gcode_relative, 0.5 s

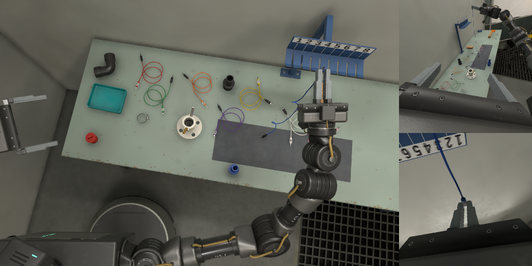R 559 -721 555, 94 4 35, -3 100 -4, 8. L 445 -19 504, 31 -88 -36, -91 -17 -37, 110. Base. Camera 242 -413 1251, 23 0 -97, 1 -100 0

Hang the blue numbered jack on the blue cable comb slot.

T1 G91 G1 X36.9 Y-27.3 Z-96.2 A1.9 B0.6 C-4.4 S0.0
